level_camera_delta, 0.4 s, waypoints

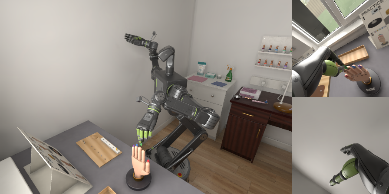R -131 116 1457, -74 -27 -61, -60 -14 79, 96, tips 15 -12 123, 21 106 124, 4 106 125, -13 107 122, -28 104 102. L -17 516 625, -11 98 -17, 47 20 86, 0, tips 16 -40 124, 17 -52 126, 7 -45 63, -10 -43 56, -22 -42 51. Base. Camera 789, 0 42 91, 100 -1 0

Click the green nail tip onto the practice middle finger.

R500500500500500500500 L498501501t501491497i501510497m500500500r500500500l500500500 B500500500
